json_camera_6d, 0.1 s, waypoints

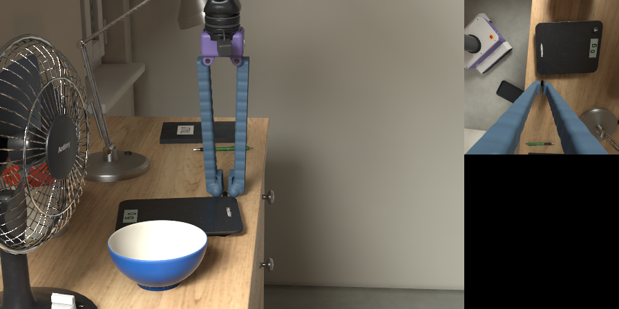R -13 55 1518, 1 91 41, -100 -1 6, 8. Camera 539, -1 -95 -30
{"arm": {"position": [-0.013, 0.055, 1.518], "rotation": [-0.064, 0.411, -0.909, -0.998, -0.013, 0.064], "gripper": 0.008}}

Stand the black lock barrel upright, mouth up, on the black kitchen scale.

{"arm": {"position": [-0.012, 0.057, 1.519], "rotation": [-0.065, 0.415, -0.908, -0.998, -0.017, 0.064], "gripper": 0.003}}
